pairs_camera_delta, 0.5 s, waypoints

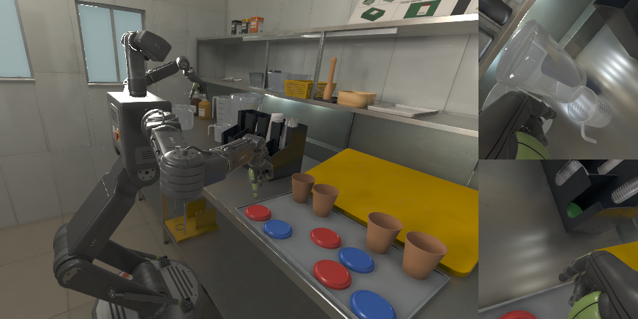R 71 108 932, 10 94 32, 24 -33 91, 56, tips 15 -1 125, 15 95 126, 6 44 75, -10 40 67, -21 39 60. L -243 -382 1555, -13 86 49, -88 13 -46, 69, tips 15 12 123, 15 -101 125, 6 -43 74, -9 -41 66, -21 -39 59. Base. Camera 512, 6 -93 -36

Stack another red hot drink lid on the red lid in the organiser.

R: position x=+0 y=+55 z=-24 rotation rx=+0.2 ry=-0.2 rz=+0.4 grip=+1 thumb thumb_x=+0 thumb_y=+0 thumb_z=+0 index index_x=+0 index_y=+0 index_z=+0 middle middle_x=+0 middle_y=+0 middle_z=+0 ring ring_x=+0 ring_y=-1 ring_z=+0 little little_x=+0 little_y=+0 little_z=+0 | L: position x=+0 y=+0 z=+0 grip=+1 thumb thumb_x=+0 thumb_y=+0 thumb_z=+0 index index_x=+0 index_y=-4 index_z=-2 middle middle_x=+0 middle_y=+0 middle_z=+0 ring ring_x=+0 ring_y=+1 ring_z=-1 little little_x=+1 little_y=+0 little_z=-1 | base forward=+0 left=+0 turn_left=+0.0
